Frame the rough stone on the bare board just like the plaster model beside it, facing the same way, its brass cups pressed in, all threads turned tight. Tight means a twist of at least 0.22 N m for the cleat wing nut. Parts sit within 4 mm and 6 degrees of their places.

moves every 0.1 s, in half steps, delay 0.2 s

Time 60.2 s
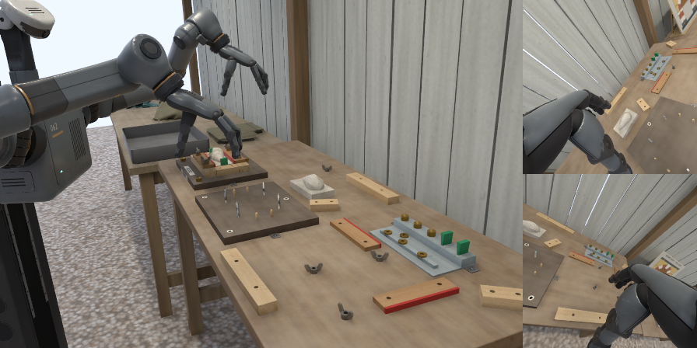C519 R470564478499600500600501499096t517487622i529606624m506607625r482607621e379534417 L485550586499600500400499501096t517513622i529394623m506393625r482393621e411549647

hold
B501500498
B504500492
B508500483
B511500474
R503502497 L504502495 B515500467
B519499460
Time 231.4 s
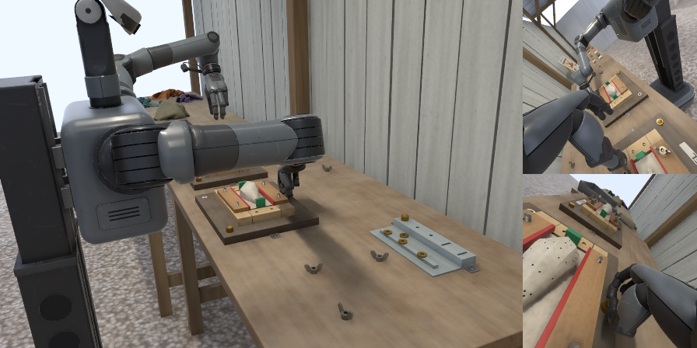C519 R513630572500600501488499599000t518544600i525556607m506544567r487540559e517556463 L456576641500600500464500593070t516497623i527410625m506410625r487460566e391532604

R502528494t499486508i501507501m500500505r500500505
R502522494t499482508i501511501m500500506r500500507
R501516496t499480508i501510501m500501506r500500506
R499504494500500500500t499478509m500500504
R501492493t499478509
R502480494503500500500t499480507m500500501e504482493
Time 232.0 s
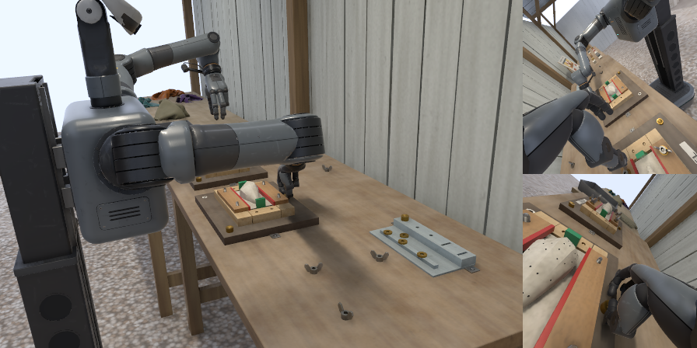C519 R513630573500600500487500599003t518536602i526567609m506544573r487540566e517555463 L457576641500600500464500593070t516497623i527410625m506410625r487460566e391532604

R503466490t499480505
R507456488503502500500t500494501
R516460487500504500500t500507498
R535476480500508500500t500510498
R552486468500510500500 L499502502
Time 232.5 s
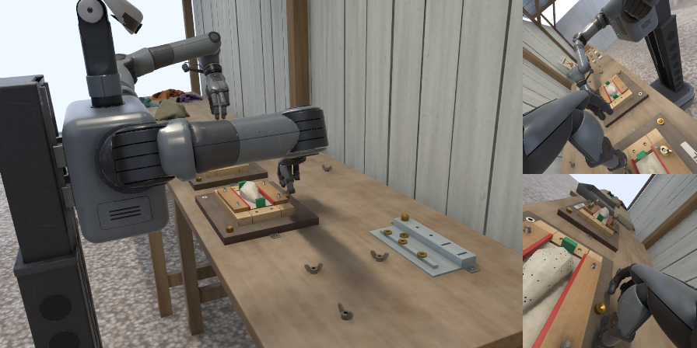C519 R515622571501600501489499599023t517516610i526568609m506544575r487540567e518550460 L457575641500600500464500593070t516497623i527410625m506410625r487460566e391532604

R568494455500512500500
R579500446500514500500e510494456
R583504441499516502500
R584504443500516500500 L502500501
R586504444500518500500
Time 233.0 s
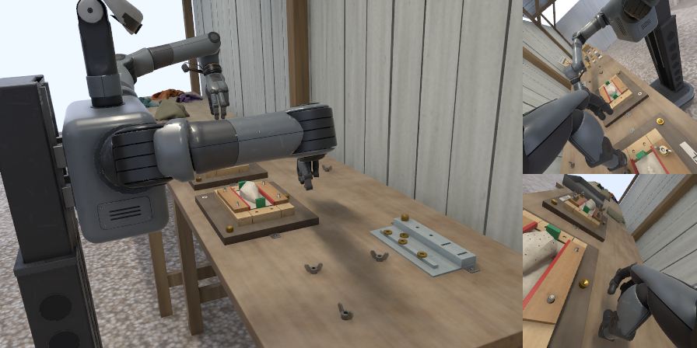C519 R532619560501600501500499600015t517525608i526568609m506544575r487540567e521549448 L457576641500600500464500593070t516497623i527410625m506410625r487460566e391533604

R583504444500518500500
R583506444499516502500e503500474
R583506444497516500500
R583506444498516499500
R583508444500516500500
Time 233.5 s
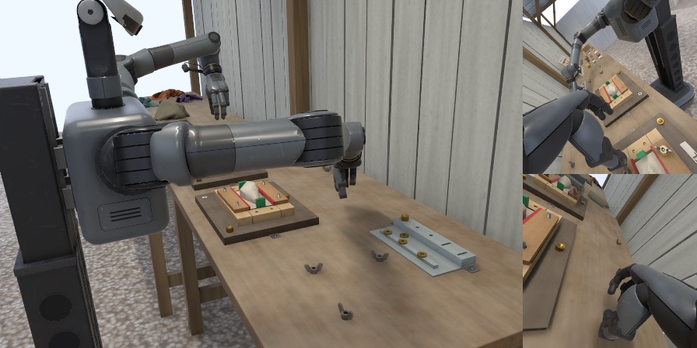C519 R555620544500600501516499599015t517525608i526568609m506544575r487540567e522550439 L457575641500600500464500593070t516497623i527410625m506410625r487460566e391531604

R583506444500516500500
R583506444500516500500
R576508449500516500500e499508494
R568510453498514499500e500504503
R552510465498510499500
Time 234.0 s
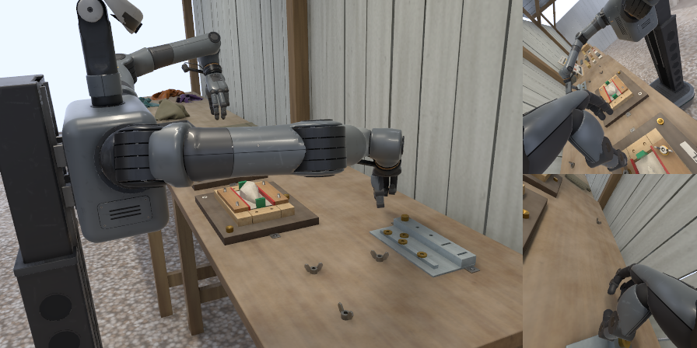C519 R578622529500600500531500595015t517525608i526568609m506544575r487540567e522553435 L457576641500600500464500593070t516497623i527410625m506410625r487460566e391532604

R535510477500506500500
R517508488500504500500
R507504495
hold
R500500500
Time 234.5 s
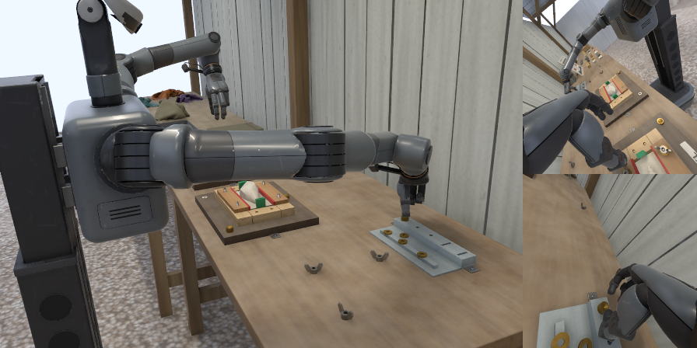C519 R589625522500600500538500592015t517525608i526568609m506544575r487540567e522555436 L457576641500600500464500593070t516497623i527410625m506410625r487460566e391532604

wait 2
R500502500
R500506500
R502516501
R503522500
R500524500
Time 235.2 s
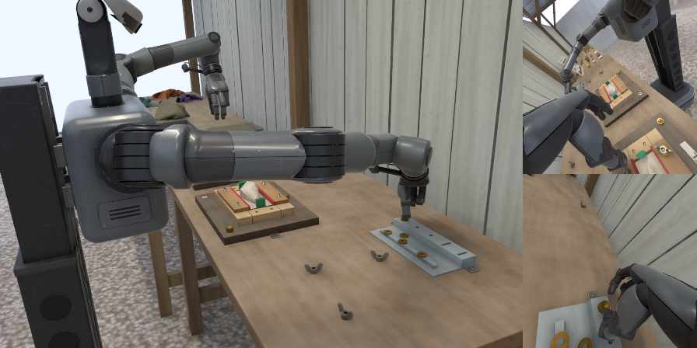C519 R589627522500600500538500592015t517525608i526568609m506544575r487540567e522556436 L457576641500600500464500593070t516497623i527410625m506410625r487460566e391532604

R500520500
R500514500
hold
R500506500t500501499
Rt500499500i500499500
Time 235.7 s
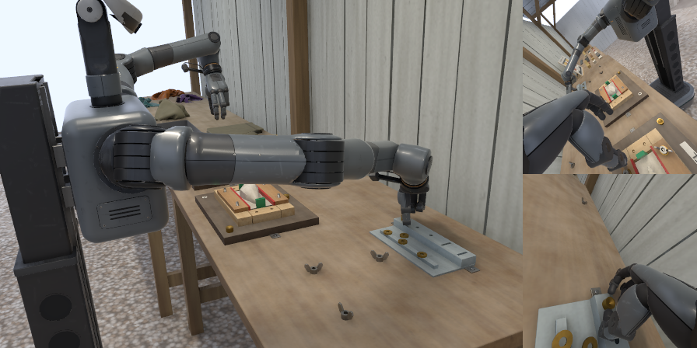C519 R589631522501600500538500592014t517525607i526568608m506544575r487540567e522559438 L457576641500600500464500593070t516497623i527410625m506410625r487460566e391532604

Rt501508498i499490497m500500498r500500498
Rt502517494i499483492m500500497r500500497
Rt502517494i499484492m500500497r500500497
Rt501512497i499491497m500500497r500500497
Rt502507498i500495499m500500497r500500497
Rt502502499i500499500m500500497r500500497
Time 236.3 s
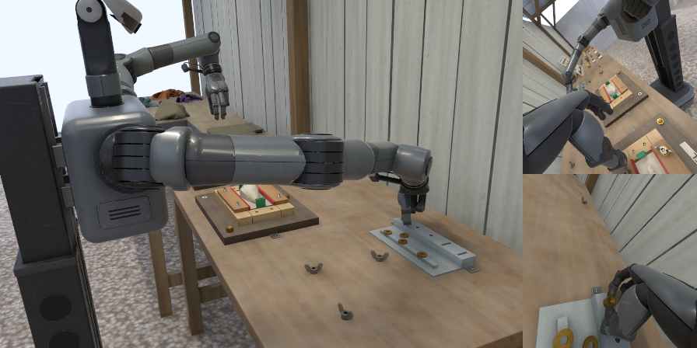C519 R589631522501600500538500592006t517529606i525560606m506544571r487540563e522559437 L457576641500600500464500593070t516497623i527410625m506410625r487460566e391532604

Rm500500497r500500497
Rm500500497
R500502503m500500497r500501497
R500498503
R500490503m500500497
